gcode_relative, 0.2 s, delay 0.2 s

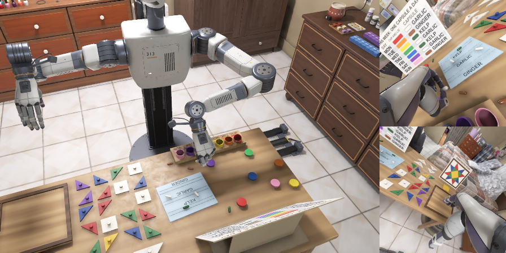R 354 -493 278, 0 0 -100, 100 0 0, 96, tips 15 -12 123, 21 106 124, 4 106 125, -13 107 122, -28 104 102. L 543 62 54, 1 0 -100, -99 -11 -1, 0, tips 18 -36 106, 19 -56 107, 7 -44 68, -10 -42 60, -22 -41 54. Base. Camera 1266 -197 1025, -68 20 -71, 27 96 1

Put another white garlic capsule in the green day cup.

T2 G91 G1 X-24.7 Y22.7 Z-0.6 A0.5 B0.0 C-0.7 S0.0
